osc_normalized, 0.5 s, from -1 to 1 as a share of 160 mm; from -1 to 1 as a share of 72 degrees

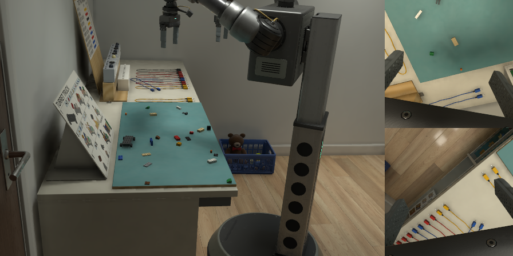R 421 -380 325, 0 0 -100, 0 100 0, 110. L 522 41 348, 0 0 -100, 0 100 0, 110. Base. Camera -256 1702 668, 34 -87 -36, -92 -38 4

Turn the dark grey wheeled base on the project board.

[0.005, 0.007, 0.002, 0.000, 0.000, 0.000, -1.00, -0.001, 0.009, 0.000, 0.000, 0.000, 0.000, -1.00, -0.003, 0.000, 0.188]
